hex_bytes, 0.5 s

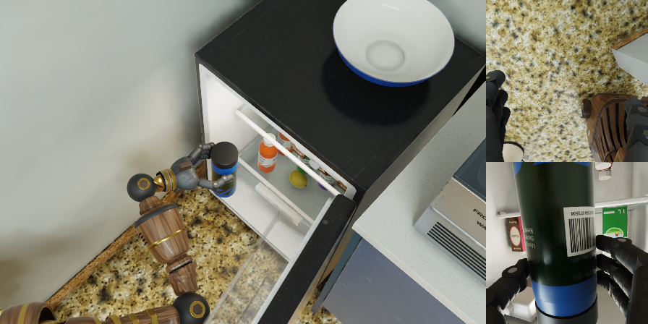R -36 1379 719, 88 23 43, -44 0 90, 67, tips 0 -47 145, 23 37 146, 0 37 146, -23 38 147. L -1077 1300 443, 0 100 0, 98 0 19, 126, tips 0 76 145, 23 -74 147, 0 -74 147, -23 -74 147. Camera 1751, 2 88 47, 100 -2 0

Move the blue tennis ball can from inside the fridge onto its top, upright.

23A8016B680080080095F800800800800800800800800800800800800800800800800800800000800800800800800800800800800800800800
